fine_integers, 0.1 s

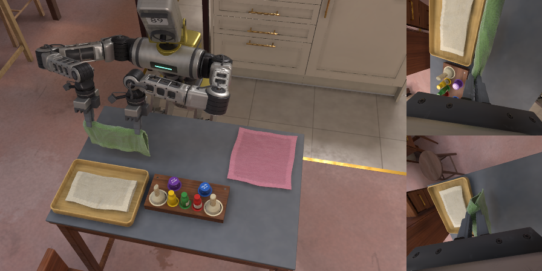R 426 -178 200, 28 3 -96, -95 -10 -28, 10. L 406 13 200, 28 3 -96, -95 -11 -28, 4. Base. Camera 1197 575 1300, -59 -23 -77, -32 95 -3
42622,-17803,20012,-21719,19462,-2804,1016,40580,1324,20007,-21737,19398,-2786,442,0,0,0

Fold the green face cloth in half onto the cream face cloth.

46067,-18721,20282,-21257,19034,-3558,765,44021,398,20275,-21208,18930,-3495,419,-7,3,0
